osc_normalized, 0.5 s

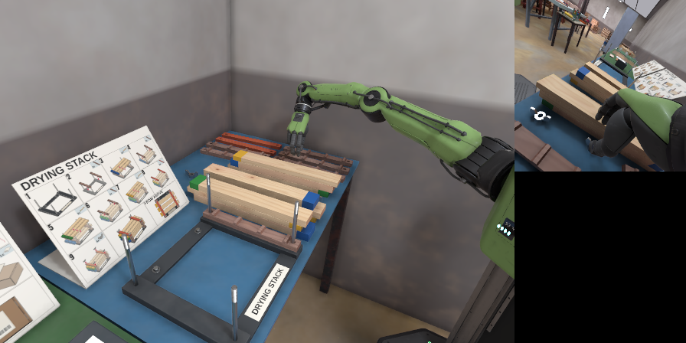R 366 -635 106, 0 7 -100, 63 77 6, 39, tips 15 20 125, 24 74 126, 6 74 126, -10 40 66. Base. Camera 765 352 609, -21 -84 -50, -97 22 3

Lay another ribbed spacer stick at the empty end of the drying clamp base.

[0.012, 0.009, -0.004, 0.000, 0.000, 0.000, 0.19, 0.000, 0.000, 0.000, 0.000, 0.000, 0.000, 0.000, 0.000, 0.000, 0.000, 0.000, 0.000, -0.039, 0.001, -0.129]
